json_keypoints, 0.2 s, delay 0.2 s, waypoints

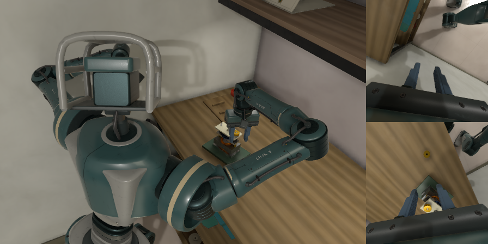R 455 -124 182, 1 0 -100, -70 71 0, 43. L 330 330 222, 0 0 -100, -99 17 0, 32. Base. Camera -341 -491 930, 62 49 -62, 62 -78 1
{"right": {"points": [453.9, -124.0, 301.8, 477.2, -146.2, 182.0, 432.7, -101.4, 181.6]}, "left": {"points": [330.2, 330.3, 341.6, 304.6, 334.7, 221.5, 356.0, 325.8, 221.6]}, "base": [0.0, 0.0, 0.000]}

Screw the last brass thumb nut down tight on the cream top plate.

{"right": {"points": [402.2, -156.7, 277.6, 433.6, -163.1, 157.7, 371.9, -149.4, 157.5]}, "left": {"points": [330.5, 330.1, 341.4, 304.6, 334.6, 221.5, 356.0, 326.0, 221.4]}, "base": [0.0, -0.4, 0.000]}
